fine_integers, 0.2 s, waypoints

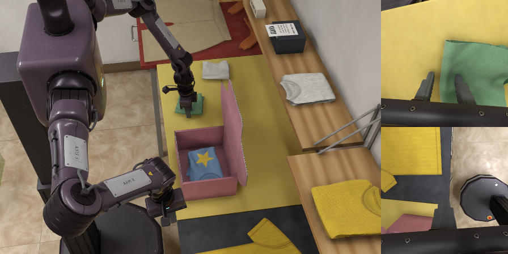R 301 -335 237, 17 0 -99, -98 -10 -17, 0. L 443 313 16, 10 -2 -99, 27 96 0, 36. Base. Camera 272 -982 1397, 9 65 -75, 99 -14 -1
30072,-33536,23728,-22402,20293,-1927,0,44285,31337,1642,4201,30090,-154,3581,0,0,0

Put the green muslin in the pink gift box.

30068,-33541,23727,-22403,20295,-1927,0,44344,31457,1509,4197,30060,-150,2981,2,-7,-2
